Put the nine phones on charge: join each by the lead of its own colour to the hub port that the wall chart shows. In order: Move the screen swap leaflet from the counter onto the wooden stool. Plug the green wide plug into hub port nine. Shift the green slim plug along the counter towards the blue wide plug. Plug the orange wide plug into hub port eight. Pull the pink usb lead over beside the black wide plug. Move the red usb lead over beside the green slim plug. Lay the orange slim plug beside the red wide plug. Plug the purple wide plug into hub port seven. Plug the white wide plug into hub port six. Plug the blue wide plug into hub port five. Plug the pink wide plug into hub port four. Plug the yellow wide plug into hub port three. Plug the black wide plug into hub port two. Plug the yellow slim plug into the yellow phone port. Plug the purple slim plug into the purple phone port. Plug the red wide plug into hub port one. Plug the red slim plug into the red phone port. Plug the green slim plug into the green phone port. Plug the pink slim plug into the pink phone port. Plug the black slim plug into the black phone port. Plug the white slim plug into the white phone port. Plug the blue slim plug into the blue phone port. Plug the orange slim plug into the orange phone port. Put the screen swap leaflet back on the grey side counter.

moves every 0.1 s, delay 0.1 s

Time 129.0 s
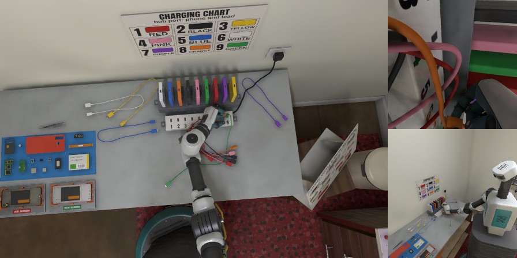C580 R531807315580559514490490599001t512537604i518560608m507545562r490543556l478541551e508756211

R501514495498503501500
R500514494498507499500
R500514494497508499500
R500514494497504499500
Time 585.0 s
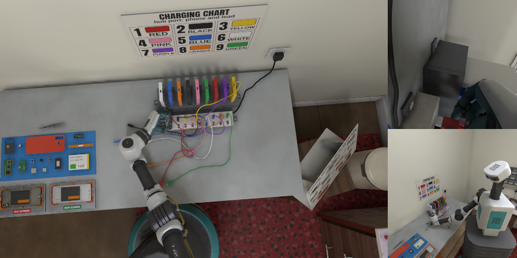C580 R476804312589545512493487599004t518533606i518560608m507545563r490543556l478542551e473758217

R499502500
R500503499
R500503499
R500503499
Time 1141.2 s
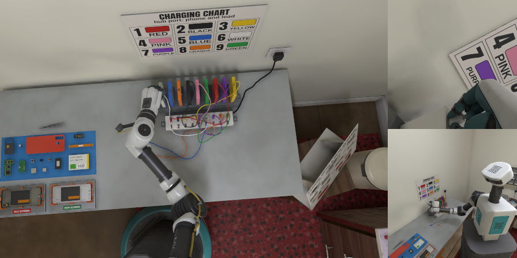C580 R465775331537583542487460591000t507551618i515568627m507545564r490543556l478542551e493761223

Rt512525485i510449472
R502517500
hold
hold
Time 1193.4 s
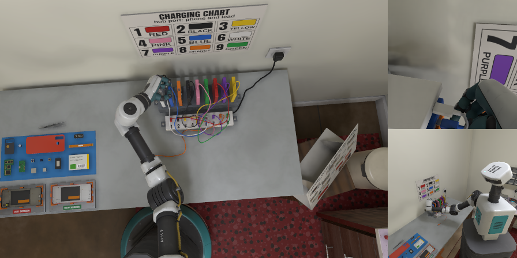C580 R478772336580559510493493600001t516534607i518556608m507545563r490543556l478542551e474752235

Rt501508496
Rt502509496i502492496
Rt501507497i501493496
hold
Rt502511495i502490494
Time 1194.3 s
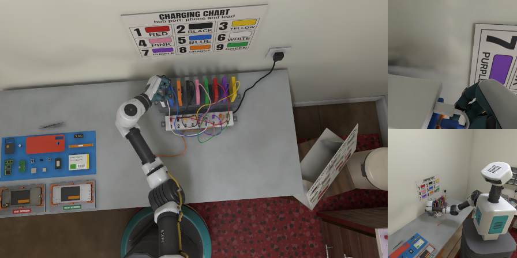C580 R478772336580559511492491599001t516535606i519556608m507545563r490543556l478542551e475753234

R500503498502500500500t503515492i503486491
R500503498502499500500t503517491i503484490
R500503498t504518490i504483489
Rt504519489i504482488
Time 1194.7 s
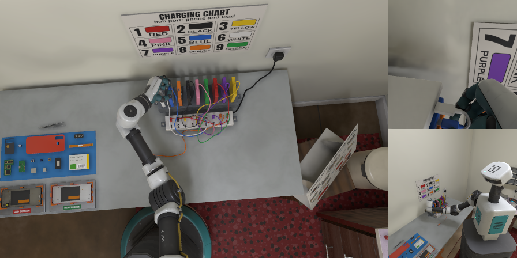C580 R478772335580559512493488599001t516535606i519556608m507545563r490543556l478542551e475753234

hold
hold
R500504498500499500500t505522486i505479485
R500505498500498500500t505523485i505478484
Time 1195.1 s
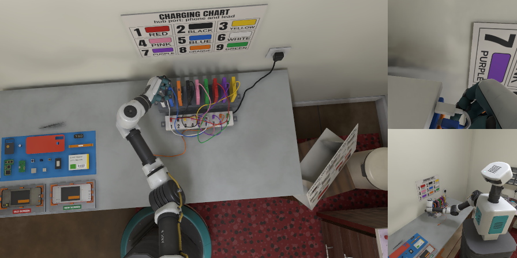C580 R478772335580559513493488599001t516535606i518556608m507545563r490543556l478542551e475754234

R500506498499499499500
R500506498499501499500
R500507498499500500500
R500508498499498500500
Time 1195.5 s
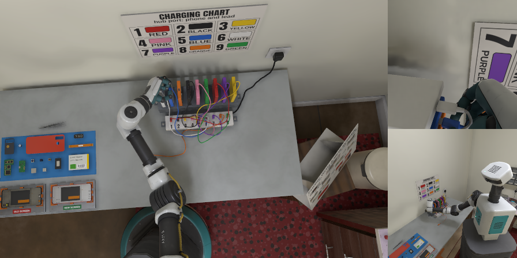C580 R478773335580559513493488599000t516536606i519556608m507545563r490543556l478542551e476754233

hold
hold
hold
R500508498499499500500
R500509498499498500500
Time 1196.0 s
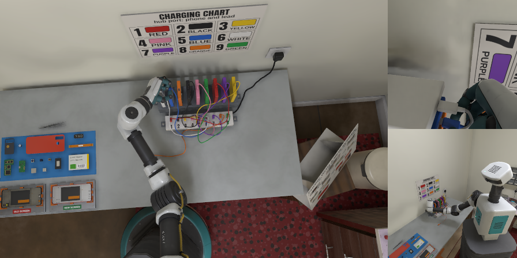C580 R478773335579559514491488599000t516536606i519556608m507545563r490543556l478542551e476754233

R501510497499499499500
R501511497499501499500
R501512497499500500500
R500512497498498500500
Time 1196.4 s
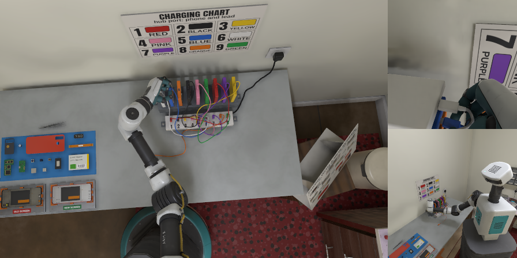C580 R479773335579559515490488599000t515536605i519556608m507545563r490543556l478542551e477755233

R501512497
hold
hold
R500512498498499499500
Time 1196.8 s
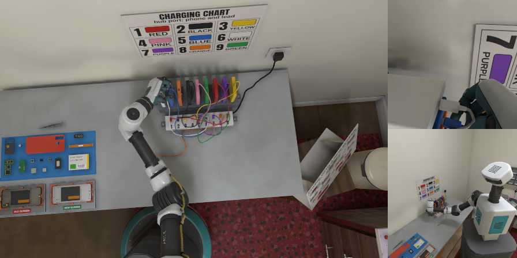C580 R479773335579559516488488599000t515536605i518557608m507545563r490543556l478542551e478755232

R501513498
R501514498497501499500
R501514498496504499500
R499513498
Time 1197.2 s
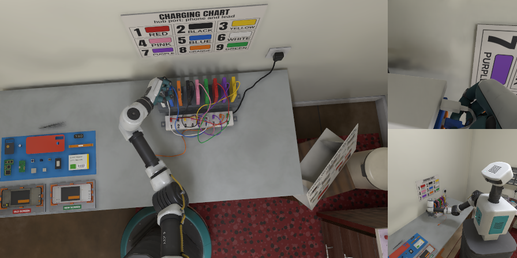C580 R479774335579559516488489599000t514537604i519557608m507545563r490543556l478542551e477755233

R499512496497499500500
Rt508520489
R501511496498500499500
hold
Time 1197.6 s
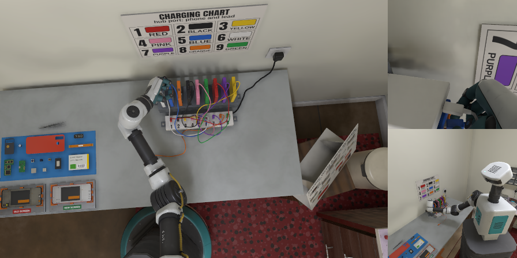C580 R479775336579560514489492599000t512539602i519557608m507545563r490543556l478542551e476754233

hold
hold
R501510495501499500500
R501511495504498500500
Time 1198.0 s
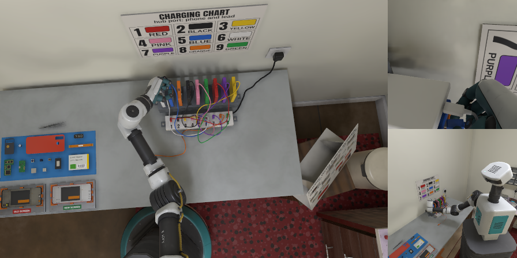C580 R479775336579560513490492599000t511539602i519557608m507545563r490543556l478542551e476754234

R501511494506499500500
R500511494507500500500
R500512494507499500500
R501512494506498500500
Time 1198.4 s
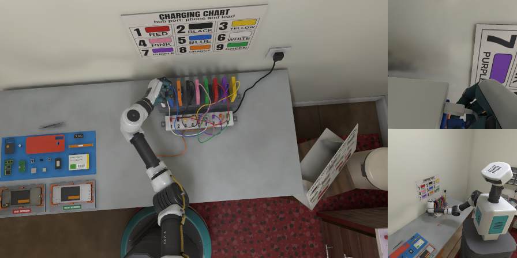C580 R478775335579558521489481597000t511539602i519557608m507545562r490543556l478542551e479757230

R501512494504498500500
hold
hold
hold
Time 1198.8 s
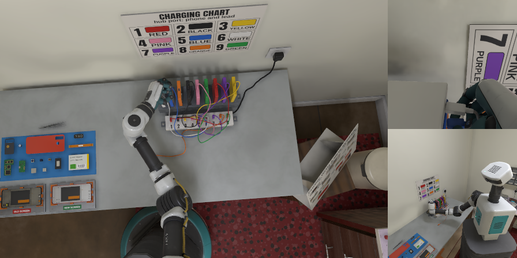C580 R479775335578557526487474596000t511540602i519558609m507545562r490543556l478542551e481758229

R501512496499499499500
R501512496500500499500
R501513496500502499500
R501513497500501500500
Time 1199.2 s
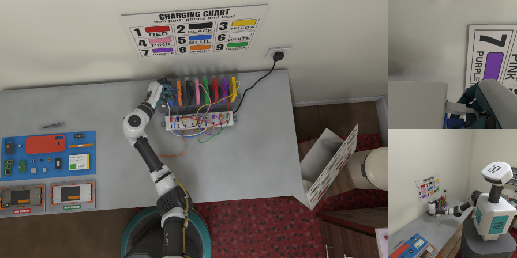C580 R479775335578557527487473595000t511540602i519558609m507545562r490543556l478542551e481758229

R501514497500499500500
hold
hold
hold
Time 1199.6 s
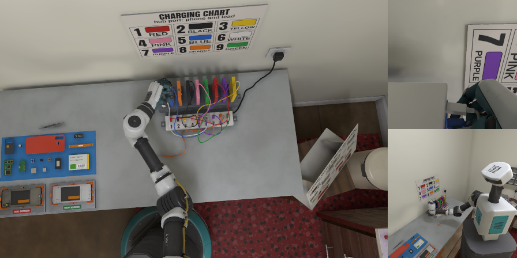C580 R479775335578557528487471595000t511540602i519558609m507545562r490543556l478542551e481758228

R501513496499500499500
R501513496501499499500
R501514496502500499500
R501514497502502500500
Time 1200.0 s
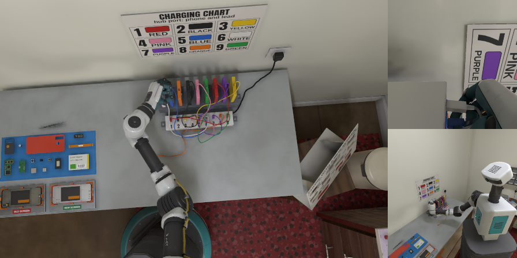C580 R479776335578556530486469594000t511540602i519558609m507545562r490543556l478542551e482759228

R501514497501501500500t509517491
R501514497501499500500
hold
R501514497499500499500
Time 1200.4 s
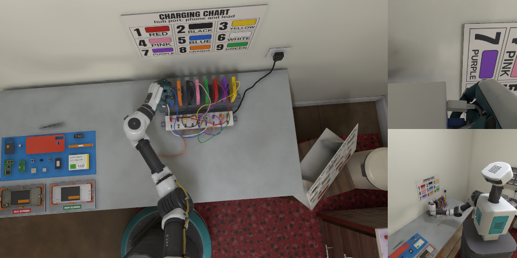C580 R479776335577555531487465593000t511540601i519558609m507545562r490543556l478542551e482759227

hold
hold
hold
R500510498
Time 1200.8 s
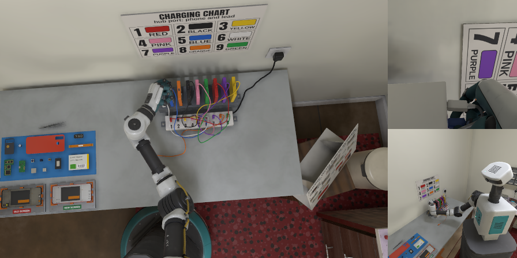C580 R479776335577555532487464592000t511540601i519558609m507545562r490543556l478542551e482759227

R500506499
R499503499
R499500499
R499499499
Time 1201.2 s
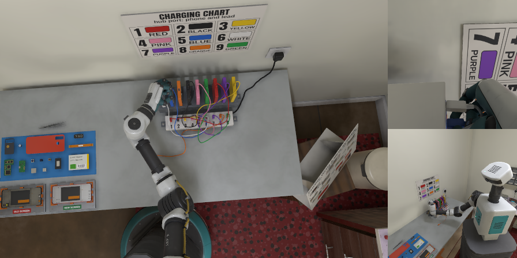C580 R478775335577555531487465593000t512539602i519557609m507545563r490543556l478542551e482759227

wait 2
Rt507516493i504480486l500500499
Rt507511495i503483489m500501498r500501499l500501499
Rt506507498i502487492m500501499
hold
